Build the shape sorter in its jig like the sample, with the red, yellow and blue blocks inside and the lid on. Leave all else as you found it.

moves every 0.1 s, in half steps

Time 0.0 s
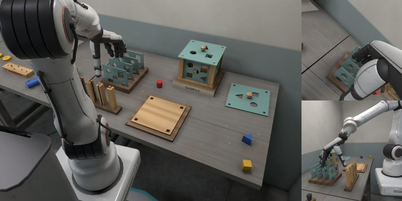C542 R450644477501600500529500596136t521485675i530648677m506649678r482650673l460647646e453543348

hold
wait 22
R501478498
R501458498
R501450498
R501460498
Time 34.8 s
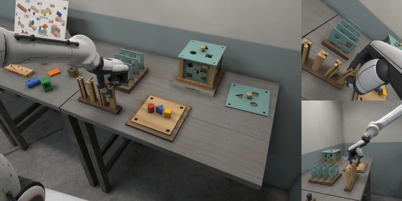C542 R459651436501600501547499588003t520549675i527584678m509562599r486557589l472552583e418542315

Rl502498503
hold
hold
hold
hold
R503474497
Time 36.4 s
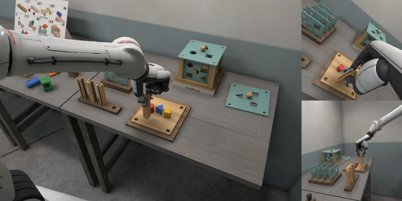C542 R498644411499600501547500588004t521548676i522584677m509562599r486557589l473550585e417542313

R587512444
R569510455
R551508469
R526504482
hold
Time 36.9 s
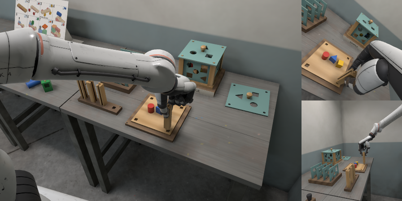C542 R515646400499600501547500588004t521548676i522584677m509562599r486557589l473550585e423542317

R498498499
hold
hold
R498502499499502498500
R498508499499504496500
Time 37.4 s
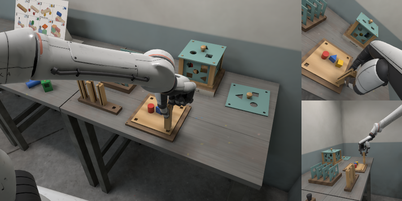C542 R515647400500600500548500588004t521548676i522584677m509562599r486557589l473550585e423542317

R498510499
R499510498
R500510500
R500510500
R500510500
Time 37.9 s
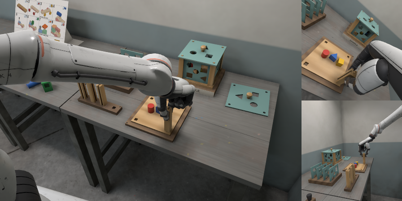C542 R515650400501600500549500587004t521548676i523584677m509562599r486557589l473550585e423542317

R501510498
R499508498
R498504499
hold
hold
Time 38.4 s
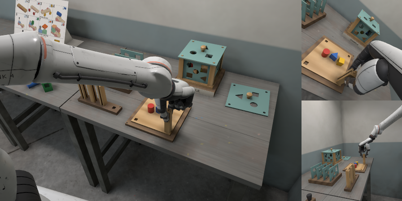C542 R515651400502600500549499587004t521548676i523584677m509562599r486557589l473550585e424542317

Rt504526491i505474490l501498503
R498504499t501510497i501490497l500499501
Rt500499500i499500500r500500499l500501499
Rt500499500i499501500r500499500
Rt501499500i500502500r500500501
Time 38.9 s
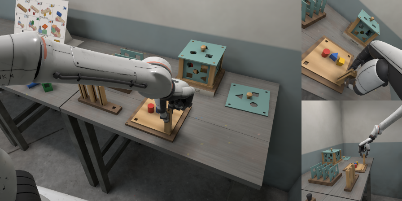C542 R515652400502600500549499587007t521546676i523586678m509562599r486557589l472550585e424542318

R501498498t500499500i499502500
R501472498t500495500i498505500m500500501l501501500
R495444503t500488500i498512500m500500503r500500502l500502500
R470430517t500488500i499512500m500500503r500500503l499503499
R443438532m500500503l499503499
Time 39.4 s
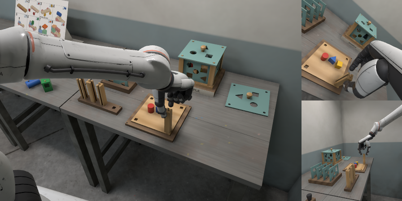C542 R512642402502600500549499587024t521535676i521598678m509562602r486557592l471552585e420542315

R420462548499498502500i500503500m500500503l500502500
R407486557m500500503r499500501l500502500
R400498561
R398500560r500500501l500501500
R400500559501498502500
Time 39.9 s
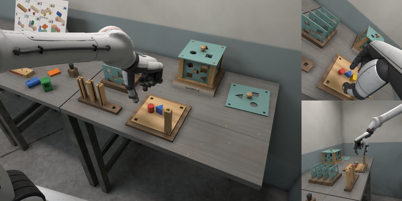C542 R488637417502600499548500588028t521532676i522601678m509562605r486557593l470555584e414542308

R400500561
R399500563
R402500560
R402500560
R409500557501498502500
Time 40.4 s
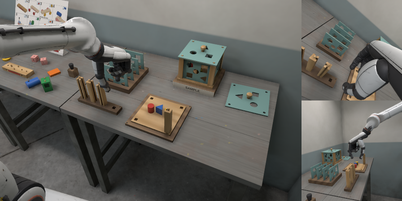C542 R460637434502600500547499588028t521532676i522601678m509562605r486557594l470555585e416542309

R422502547
R445500532
R470500517
hold
hold
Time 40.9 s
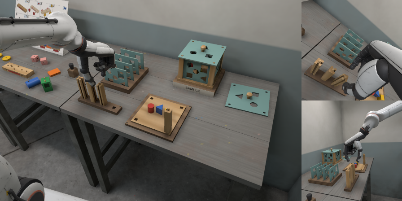C542 R447637442501600500547500588028t521532676i522601678m509562605r486557594l470555585e418542313

R502498499501500502500
R501498498
hold
R501500498
hold
R501508498t501504500i500495500
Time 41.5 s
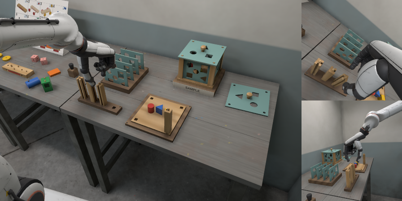C542 R447637442500600501547500588028t521532676i522601678m509562605r486557594l470555585e418542313

R501526498t500510500i500489500
R502540501t500510500i500488500
R502544501500502500500t500509501i501488500
R501542498t500509501i500495500
R501540498t500498500i500499500
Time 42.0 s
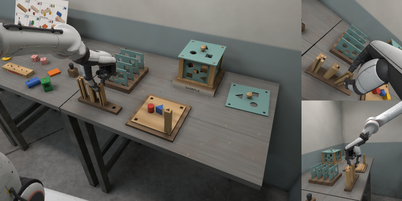C542 R447647442500600500547500588008t521545677i522586678m509562605r486557594l470555585e418542317

R501528498t501508497i502488497m500500499r500500498l500500499
R501512498t502521492i504475491m500499495r500500496l501501496
Rt504536486i506464484r500500496
Rt504536486m500500495r500500496l501501496
Ri506465484m500500495r500500496l501501496
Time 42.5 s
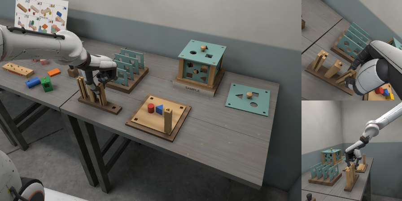C542 R447651442500600500547500588004t522547676i524583678m509561600r486557589l470556580e419542319

Rm500500497l503497501
Rl502498502
Rl502498503
Rl502498503
hold
Rl502498503
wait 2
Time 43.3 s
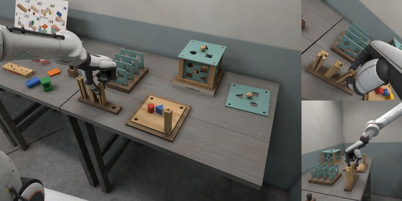C542 R447651442500600500547500588004t521547676i523583678m509562597r486557587l473551584e419542318

hold
hold
R507472498
R518444497
R554438492
R591452486
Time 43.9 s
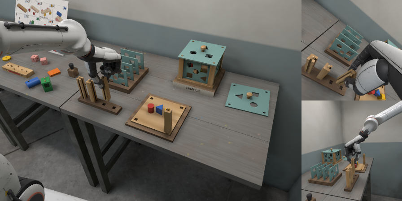C542 R453642441500600501547499588004t521547676i523583678m509562597r486557587l473551584e418542315

R612466486
R616476485
R616490485
R616498485501498498500
R619506484
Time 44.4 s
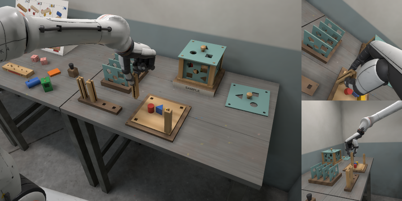C542 R488638437499600500547500588004t521547676i523583678m509562597r486557587l473551584e422542321

R619510484
R616516485
R615522485
R611524484
R606524484
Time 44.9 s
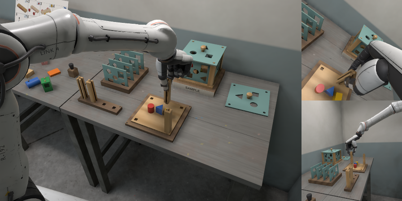C542 R519643433499600500547501588004t521547676i523583678m509562597r486557587l473551584e436546332

R586522489
R565518491
R533508495
hold
hold
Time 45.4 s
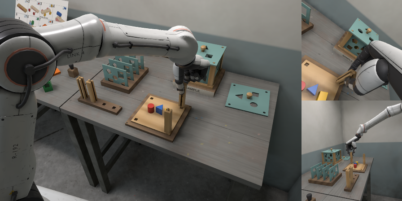C542 R532647431500600500547500588004t521547676i523583678m509562597r486557587l473551584e445549337

R496498499
hold
R498500499499502498500
R498500501499506498500
R499502502500508500500
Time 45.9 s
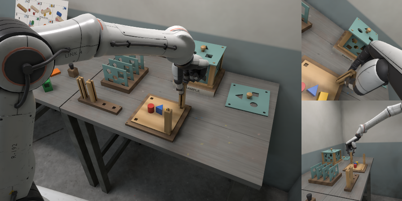C542 R531647432501600500549500587004t521547676i523583678m509562597r486557587l473551584e444549336

R500502500500508500500
R498506499
R498508499
R499510498
R499510498
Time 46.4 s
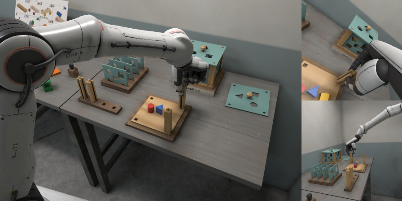C542 R531649432501600499552500586004t521547676i523583678m509562597r486557587l473551584e445549337

R499510498
R498510499
R498506499
hold
hold
R499504498t502520494i503480493l500499501
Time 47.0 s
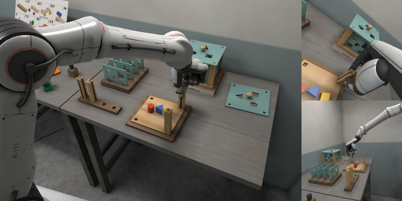C542 R531651432501600499552500586004t521547676i523583678m509562597r486557587l473551584e445550337

Rt500502500i500498500l500500501
Rt500499500i500501500l500501500
R498506499t500499500i500501500l501501500
Rt500499499i500501499l501500500
R498494499t501498499i500502499
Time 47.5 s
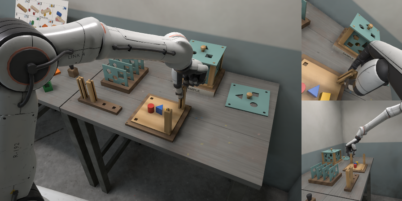C542 R531652432501600499552500586008t520544676i522585678m509562597r486557587l471551584e445550338

R499466498t501492500i499510500m500500503r500500503l500501500
R494438500t501486501i499517501l500502500
R465428505t500490501i499513501m500500503r499501505
R428440511t500496500m500500503r500500503l500502500
R401464518500498500500m500500503r500500503
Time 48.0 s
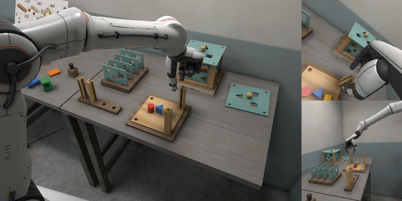C542 R524639433501600500552500586028t521532676i521601678m509561601r486557592l470553584e438546333

R386486522m499500503r500500502l500502500
R379498524499498502500m499500503l500502501
R379498524499498502500t500500501l500501501
R381500522499496502500
R379500522m500501501
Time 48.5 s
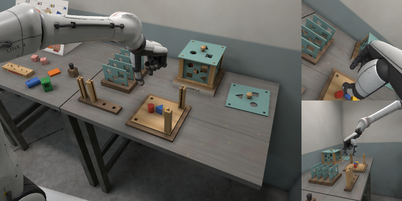C542 R492637440501600500550499587028t521532677i521602678m509561605r486557593l470555585e425543325

R379500522499498502500
R379500522499498502500
R381500522
R383500523499498502500
R381500522499496502500
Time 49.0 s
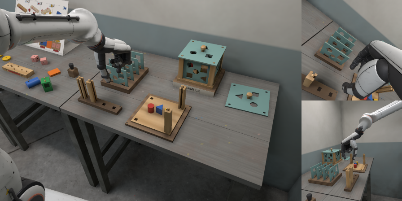C542 R462637446502600500549499587029t521532677i521602678m509562605r486557594l470555585e420542320

R383500523
R383498523
R388500522
R408500517501498502500
R432500512
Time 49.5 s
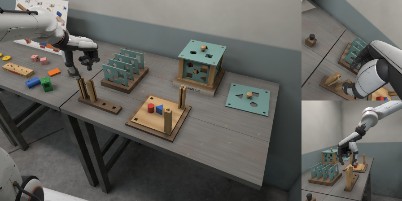C542 R429637453502600500547499588029t521532677i522602678m509562605r486557594l470555585e418542322

R467498505
R491498502
hold
hold
hold
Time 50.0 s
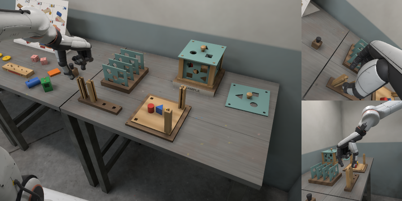C542 R424637455501600500547499588029t521532677i521602678m509562605r486557594l470555585e417542323

hold
R503498497
hold
hold
hold
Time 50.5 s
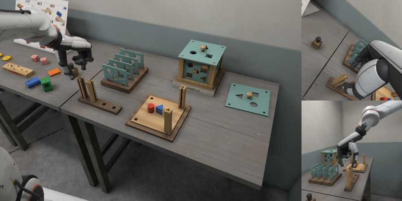C542 R424637454501600500547499588029t521532677i521602678m509562605r486557594l470555585e417542323

R501516498t500507500i500493500
R501534498499500502500t500512500i500488500
R502546501t500513500i500486500
R502546499t500504499i500494499
R501542498t500510497i501489497m500500498r500500499l500500499
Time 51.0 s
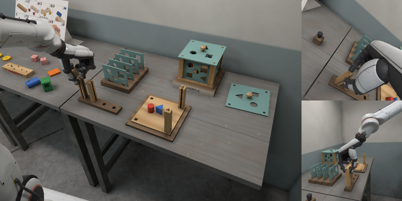C542 R424646454500600500547500588009t522545677i522588678m509562605r486557594l470555585e417543327

R501534498t500501500i500497500m501500500r500500501l501500500
R501522498t500499500i499500500m500500501
Rt501513496i502487495m500500498r500500498l500501498
Rt503528490i505473489m500499495r500500496l500500496
Rt504534486i506468486m500500495r500500496l501500496
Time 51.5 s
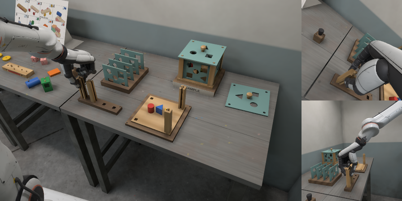C542 R424652454500600500547500588005t521547676i523584677m509562603r486557591l470556582e417543329

Rm500500495r500500496l501501496
Rt504533487i506468486m500500496r500500496l501501496
Rl502497502
Rl502498502
Rl502498503
Rl502498503
hold
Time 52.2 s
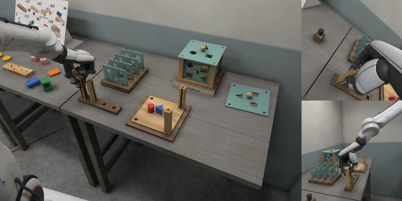C542 R424651454500600500547500588004t522548675i522584677m509562597r487557587l472552582e417543329

Rl502498503
hold
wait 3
R504470499
R515444504
R547440518
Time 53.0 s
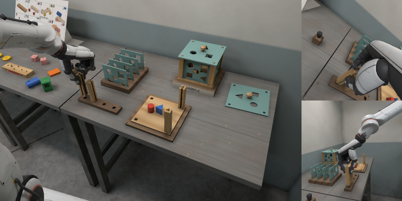C542 R426645455500600501547500588004t522548675i522584677m509562597r487557587l473551584e417543327

R581454531
R601468539
R606478538
R613486528
R614494509
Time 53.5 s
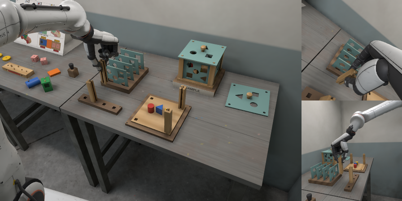C542 R452638464499600499547501588004t522548675i522584677m509562597r487557587l473551584e422544335

R615502491
R613512476
R608518464
R606522457
R599522451
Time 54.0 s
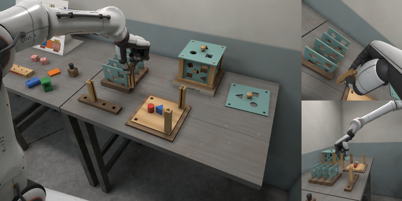C542 R482641458499600500547500588004t522548675i522584677m509562597r487557587l473551584e429546337

R593524450
R575520455
R554516465
R526508480
hold
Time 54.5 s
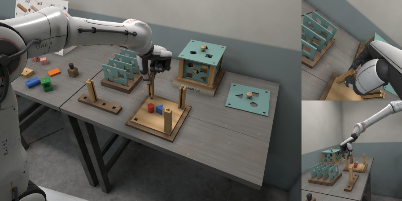C542 R500646448500600500547500588004t522548675i522584677m509562597r487557587l473551584e433546336

hold
hold
hold
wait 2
R498498499
hold
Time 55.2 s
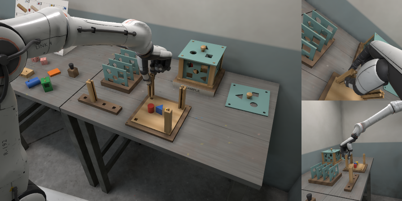C542 R500646448500600500547500588004t522548675i522584677m509562597r487557587l473551584e433546336

hold
hold
R499500498500502500500
R498504499501506498500
R498506499501506496500
R498508499
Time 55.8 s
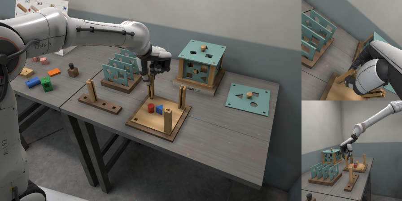C542 R500647448501600500550499587004t522548675i522584677m509562597r487557587l473551584e433546336

R499510498
R499510498
R499510498
R499510498
R499510498
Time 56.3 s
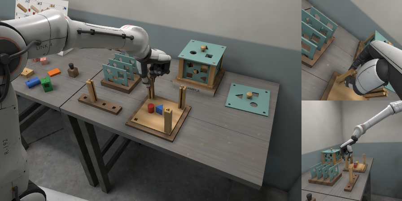C542 R500651448502600500550499587004t522548675i522584677m509562597r487557587l473551584e433546337

hold
R501500498
hold
hold
Rt503527490i505474489l501498503
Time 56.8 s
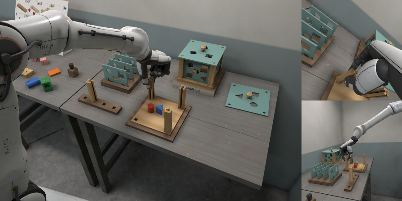C542 R500651448502600500550499587004t522548675i522584677m509562597r487557587l473551584e433546337

R499502498t501510497i502490497l500499501
Rt500499500i499500500l500501499
Rt500499500i499501500
Rt500499500i499501500
R498496499t500498500i500502500
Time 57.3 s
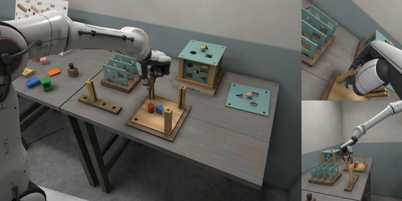C542 R500652448502600500550499587007t521546676i522587677m509562597r486557586l471551584e433547337

R500470500t501494500i500505500m500500501r500500501
R496444499t500487500i499514500m500500503r500500503l500502500
R470430496t500489501i499512501m500499505r499501505
R438436497m499499505
R411458498m499500503r500500503l500502500
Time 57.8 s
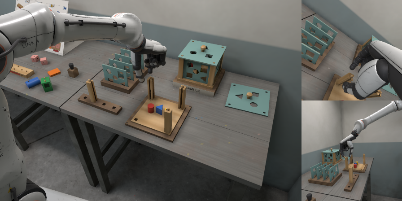C542 R493639448502600501550498587027t521533676i521600678m509561602r486558591l471553584e428544331

R395486497499498502500i500501500m500501503r500499502
R385498496r500499502l500502500
R385500496499498502500m500501502l500501501
R384500498499496504500r500500501l500501501
R384500498
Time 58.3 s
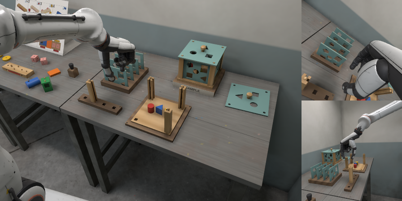C542 R463637448501600501548498588028t521532677i522602678m509562605r486557593l470555584e420542322

R387500497
R390502498
R411502498499498504500
R436500498
R467500499
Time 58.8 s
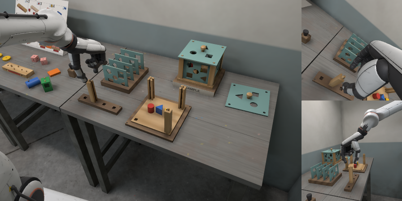C542 R437637448501600501547499588028t521532677i522602678m509562605r486557594l470555585e418542317

R490500499
hold
hold
hold
R501498498
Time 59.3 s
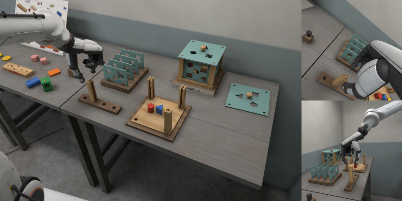C542 R436637448500600501547500588028t521532677i522602678m509562605r486557594l470555585e418542317

R501508498t500505500i500494500
R500524500500498500500t500511500i500489500
R502540501t500511500i500488500
R502546499t500511500i501488500
R501544498500500500500t500502499i500495499
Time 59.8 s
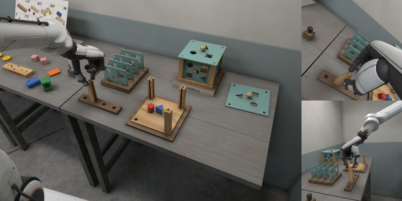C542 R436644448500600500546500589012t521543677i522590678m509562605r486557594l470555585e418542320

R501538498t501514496i502485495m500500497r500500497l500501497
R501530498t503528490i505473489m500499495r500500496l501500496
Rt504536486i506466486m500500495r500500496l501501496
Rm500500495r500500496l501501496
Rm500500496r500500496l501501496
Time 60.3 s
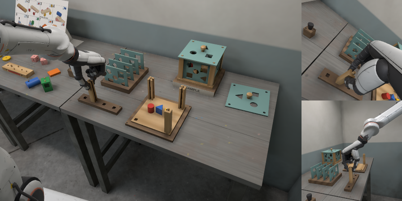C542 R436650448500600501546500589004t522548675i524584677m509562600r486557589l470556580e418542322

Ri504467485m500500496r500501496
Rl502498503
Rl502498503
R501508496498498499500l502498503
Rl502498503
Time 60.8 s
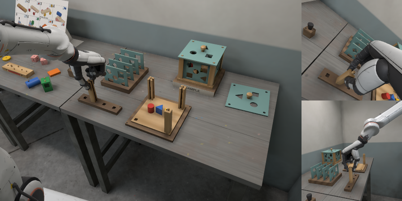C542 R436650448500600501546499589003t522548675i527584677m509562595r486558585l471555580e418542322

Rl502498503
R499508498l502498503
hold
hold
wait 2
R504482495
